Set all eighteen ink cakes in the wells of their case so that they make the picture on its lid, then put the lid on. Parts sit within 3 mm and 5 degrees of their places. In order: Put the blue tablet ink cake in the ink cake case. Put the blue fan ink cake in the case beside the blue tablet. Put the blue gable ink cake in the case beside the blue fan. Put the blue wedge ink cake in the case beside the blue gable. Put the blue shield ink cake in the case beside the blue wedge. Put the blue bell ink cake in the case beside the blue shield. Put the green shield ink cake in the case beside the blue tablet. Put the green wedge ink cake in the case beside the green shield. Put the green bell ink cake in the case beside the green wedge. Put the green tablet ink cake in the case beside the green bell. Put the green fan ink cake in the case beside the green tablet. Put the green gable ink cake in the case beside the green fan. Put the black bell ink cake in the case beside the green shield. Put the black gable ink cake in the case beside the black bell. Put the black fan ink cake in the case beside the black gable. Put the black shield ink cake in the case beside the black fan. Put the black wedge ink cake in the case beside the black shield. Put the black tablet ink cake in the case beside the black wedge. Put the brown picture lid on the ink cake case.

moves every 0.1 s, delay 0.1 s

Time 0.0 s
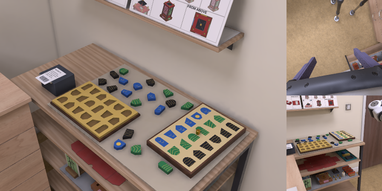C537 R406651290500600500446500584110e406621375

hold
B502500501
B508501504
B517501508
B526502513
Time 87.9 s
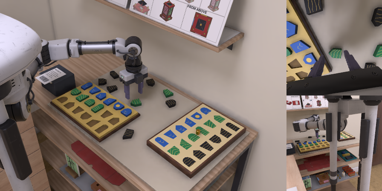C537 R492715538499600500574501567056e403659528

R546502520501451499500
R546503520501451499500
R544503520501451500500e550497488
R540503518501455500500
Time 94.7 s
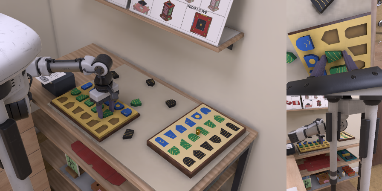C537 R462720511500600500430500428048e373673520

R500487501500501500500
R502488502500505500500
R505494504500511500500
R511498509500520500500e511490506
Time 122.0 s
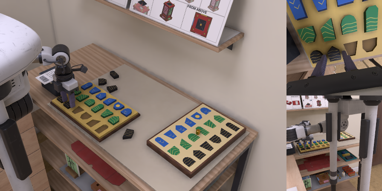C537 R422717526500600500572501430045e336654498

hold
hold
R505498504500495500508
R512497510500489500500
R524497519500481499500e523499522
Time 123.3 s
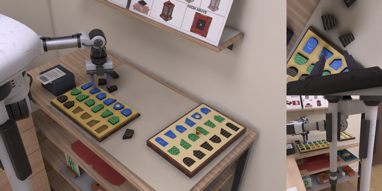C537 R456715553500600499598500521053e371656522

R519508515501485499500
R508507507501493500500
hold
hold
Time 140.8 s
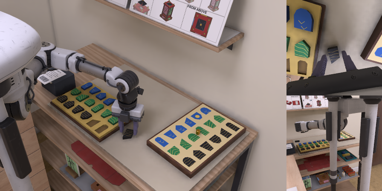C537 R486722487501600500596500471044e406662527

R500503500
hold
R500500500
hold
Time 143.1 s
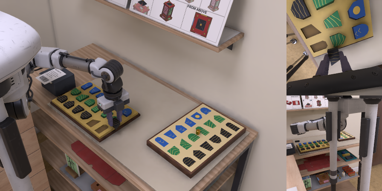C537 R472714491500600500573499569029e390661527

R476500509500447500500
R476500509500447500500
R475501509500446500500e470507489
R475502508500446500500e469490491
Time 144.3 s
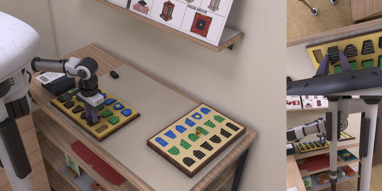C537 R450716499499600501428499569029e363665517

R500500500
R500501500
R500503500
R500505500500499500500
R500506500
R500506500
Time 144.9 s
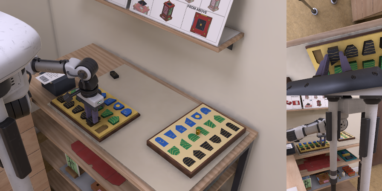C537 R450717499499600500428499569029e363666517

R500505500
R500505500
R500505500
R500504500
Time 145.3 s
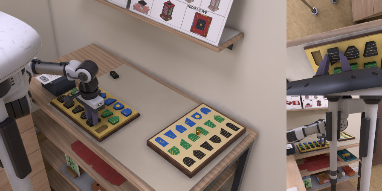C537 R450719499499600500428499569029e362667516

R500502500
hold
hold
R500501500500500500514
R500500500500500500511
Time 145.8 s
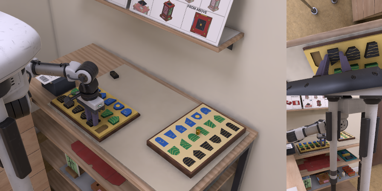C537 R450720499499600501428499569029e362668516

hold
hold
hold
hold
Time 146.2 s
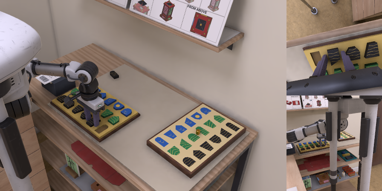C537 R450720499499600501428499569040e362668516

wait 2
R500494500
R500488501
R501489506500498500500
R502494514500494500500
R505498528500488500500
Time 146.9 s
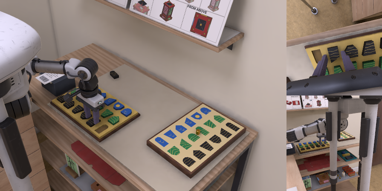C537 R450717499499600500427499568040e362666516

R507498541500483500500
R509498553500478500500e505497503
R510499559500475500500e508495505
R511499563501473500500e512496507
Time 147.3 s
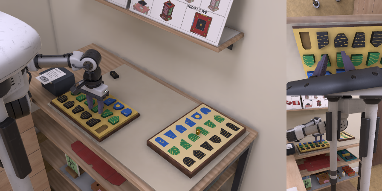C537 R452716515499600500414499550040e363666517

R511500563501473500500e516497508
R511500563501473500500e519497509
R511500563501474500500e521497509
R511500563501474500500e525496510
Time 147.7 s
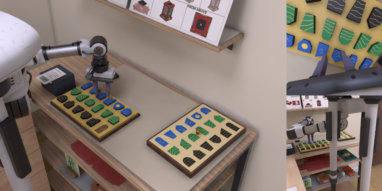C537 R457715541499600500401499514040e370664520

R511500564501473499500e528495510
R511502564501473499500e532495510
R511504562501474500500e538495510
R510505557501476500500e538496508
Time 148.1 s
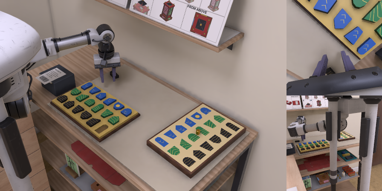C537 R461715567500600500403500477040e382662525

R509504549501479500500e537496506
R506504536501485500500e529495504
R504504523501491500500
R502503511502495500500
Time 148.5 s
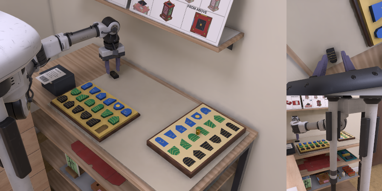C537 R464717586500600499414499449040e397661527

hold
R500500500501500500500
hold
R500501500
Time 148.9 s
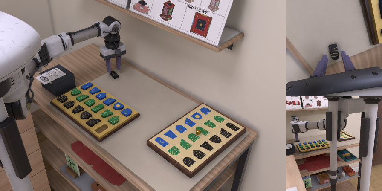C537 R464718589500600500416500446040e399660528

R500507501500501500500
R499514501
R500516500
R500512500
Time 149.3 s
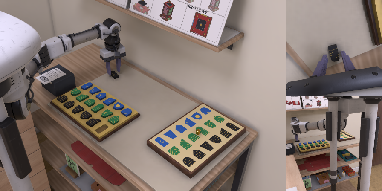C537 R464722589500600500415500447040e399662527

R500507500
hold
hold
hold
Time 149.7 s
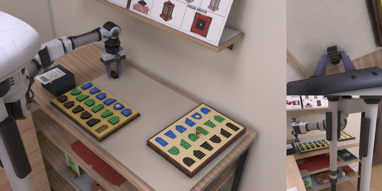C537 R464724589500600500415500447040e399664527

R500499500500500500479
hold
hold
hold
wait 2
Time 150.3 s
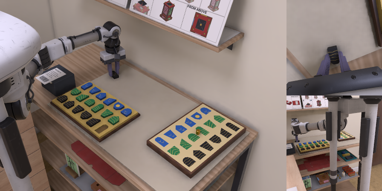C537 R464724589499600500415500447025e399663527

R500496500500500500493
R500489500500500500504
R500485496500502500500
R499488490500504500500
R498491477499509500500
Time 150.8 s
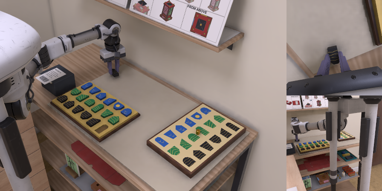C537 R464720589500600500415500447025e398662527

R498491462499514500500e472499497
R497489448500520500500e467499496
R497487438500524500500e466500494
R497489432499526500500e469501493
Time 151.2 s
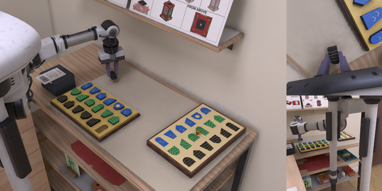C537 R463716575500600501407500464025e388662526

R496494430499527500500
R495498430499527500500
R496500430499527500500e482505493
R497501430499527501500e487504495
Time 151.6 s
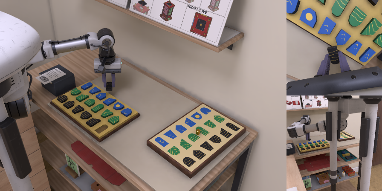C537 R462713547500600502400500501025e376664523

R496501430499527501500e493501497
R496501430499527501500
R496500431499527500500
R497501434499525500500
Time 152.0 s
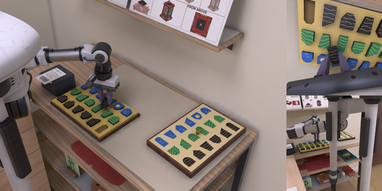C537 R461714519500600501407499538025e372665521

R497502441499523500500
R498503453499518501500e513502504
R498505468499512501500e511501503
R499505482499507500500e507500501
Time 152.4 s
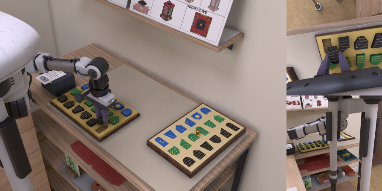C537 R460714495500600501424499565025e375667522

hold
hold
R500500500
hold
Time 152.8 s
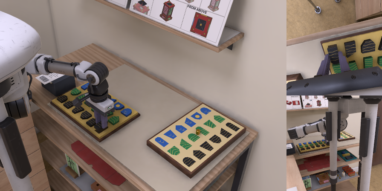C537 R460716490500600500428500570025e376667522

R500501500
R500503500
R501505500
R500506500
R500506500
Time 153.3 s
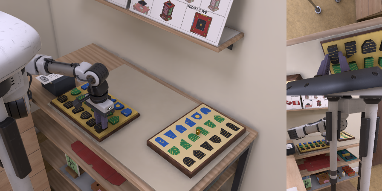C537 R460717490500600500428500570025e376667522

R500506500
R500506500
R500506500
R500504500
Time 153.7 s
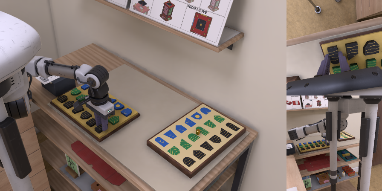C537 R460719490500600500428500570025e376669522

R500502500
hold
hold
R500500500
hold
hold
hold
R500500500500500500515
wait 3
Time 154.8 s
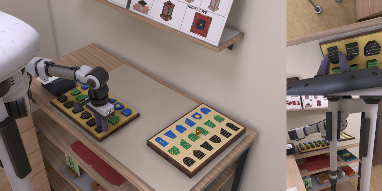C537 R460720490500600500428500570025e376669521

hold
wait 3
R500494499
R501488499
R506488499
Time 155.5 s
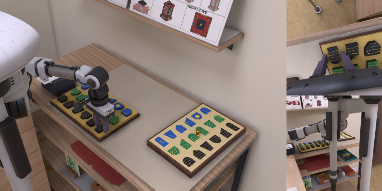C537 R460719490500600500428500570040e376669522

R514493499
R528497498
R542497497
R553496495500501500500
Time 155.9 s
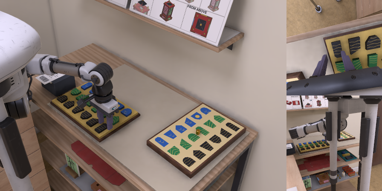C537 R464716490500600500428500570040e383668524

R560496494e565494506
R563496494e566493501
R564496494e565492496
R563496494500501499500e560493492
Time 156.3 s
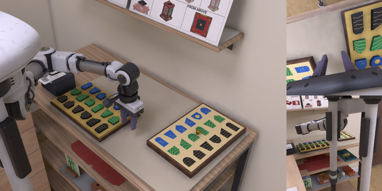C537 R490714488499600500429500570040e409666526

R563497494e560493487
R564497495501501499500e557492484
R564498495501501499500e556492480
R564498495e555491476
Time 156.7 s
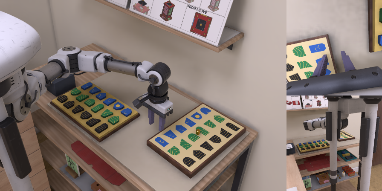C537 R516713485499600500430499571040e434663522

R563498495500501499500e552490473
R558498496
R550499496
R535500498501501499500
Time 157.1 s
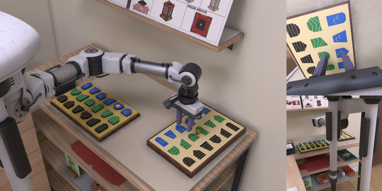C537 R541712483499600500431500572040e456659511

R522501499
R510501501
R504501501
hold
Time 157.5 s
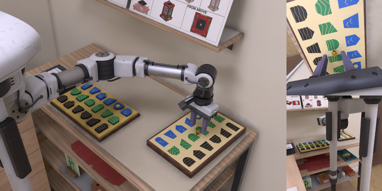C537 R551712482500600501431499573040e464658504

hold
R500508500
R500515501
R500517501
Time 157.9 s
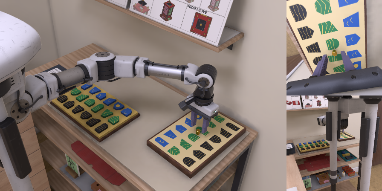C537 R552713483500600501431500573040e464659504

R500513500
R499507500
hold
R500500500
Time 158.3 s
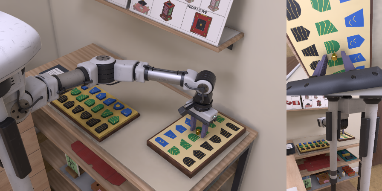C537 R552719483500600501431500573040e464662504

hold
R500500500499500500460
hold
hold
hold
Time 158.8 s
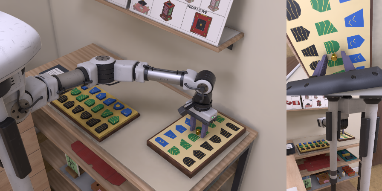C537 R552719483500600500431500573040e464662504

hold
hold
hold
hold
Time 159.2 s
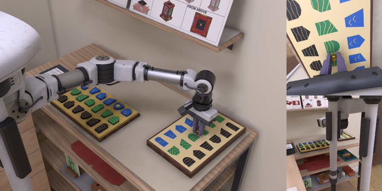C537 R552719483500600500431500573015e464662504

R500499500
R500490500e501492501
R500481500e501486502
R497480502501501500500e497489504
R491487503500503500500e494494507
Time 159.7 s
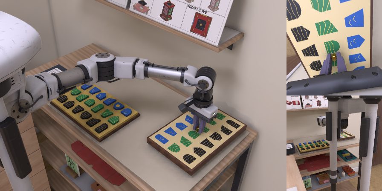C537 R552714483500600500431500573015e464659504

R483491507500507500500
R475490511500511500500
R466488515500515500500
R458487518500518500500
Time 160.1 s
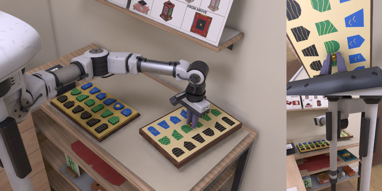C537 R544710486501600500441500580015e458658509

R450491521500521501500e453499528
R446495522500522501500e448498527
R444498523500523501500e444501524
R444499523500523500500e443502520
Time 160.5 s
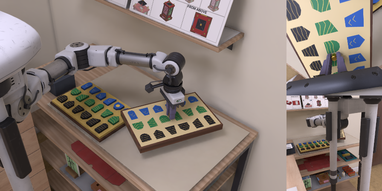C537 R523707494501600501467500594015e440658520

R444499524500523501500e442502516
R444499524500523501500e442500512
R444500523500524501500e440501508
R444500523500524501500e439501504
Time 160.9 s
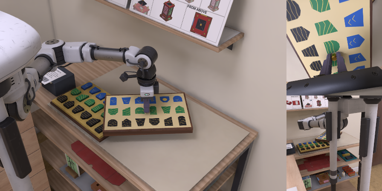C537 R500707504501600501501499600015e416659527

R444500523500523501500e438500500
R444500524500523501500e439498496
R444500524500523500500e438499491
R445500523500523500500e440499487
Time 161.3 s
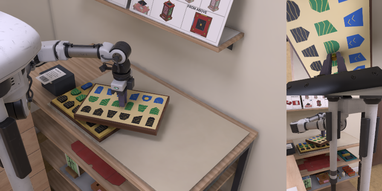C537 R477707513501600500534499594015e391659527

R448500521500522500500e446499484
R453500520500520501500e452499483
R461500516500516501500e463499484
R469501513500512500500e469499485
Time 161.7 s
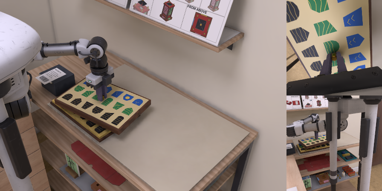C537 R456707521501600500561500579015e368659521

R479502509500508500500
R488502506500505500500
R495501502
hold
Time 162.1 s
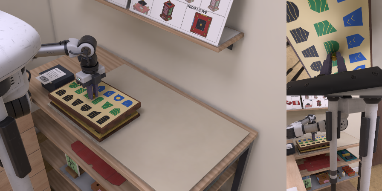C537 R448709525501600500570500572015e359659516

hold
hold
R500501500500502500500
R500503500500504501500
R500505500500504501500
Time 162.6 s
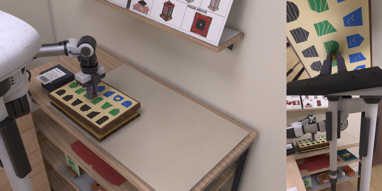C537 R448709525501600500571500571015e359659516

R500505500
R500505500
R499505500
R500505500
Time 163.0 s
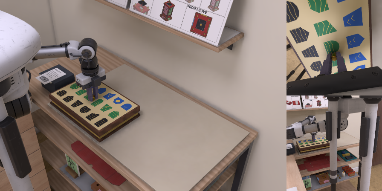C537 R448711525500600500573500569015e359660516

R500505500
R500505500
R500506500
R500506500
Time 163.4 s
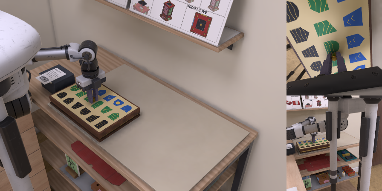C537 R448714525500600500573500569015e359661516

R500505500
R500504500
R500503500
hold
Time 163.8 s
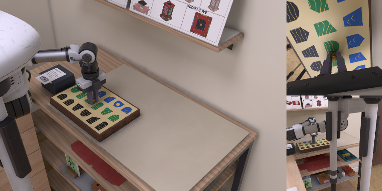C537 R448716525500600500573500569015e359662515

hold
R500502500500500500521
R500501500
hold
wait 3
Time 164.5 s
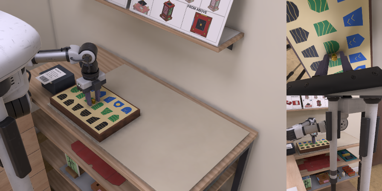C537 R448716525500600500573500569036e359662515

hold
R500488500500500500540
R499475499500500500540
R497464496500500500540
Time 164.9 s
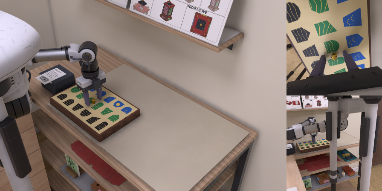C537 R448713525500600500573500569057e359662515

R495460491500500500540
R492456485500500500531e491464499
R489456479
R487462476e489467493
